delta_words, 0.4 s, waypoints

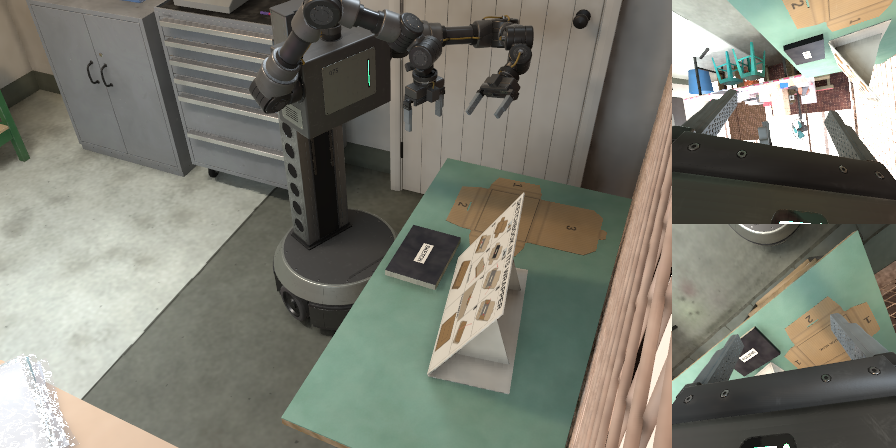R 192 1017 1653, 0 100 0, 79 0 62, 110. L 386 1064 1752, -60 47 -65, 57 -32 -76, 110. Base. Camera 2062, -4 65 76, 100 6 0

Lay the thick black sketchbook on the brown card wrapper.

R right 0 tipaway 0 L left 76 up 6 near 75 tipnear 3 cw 19 tipright 22
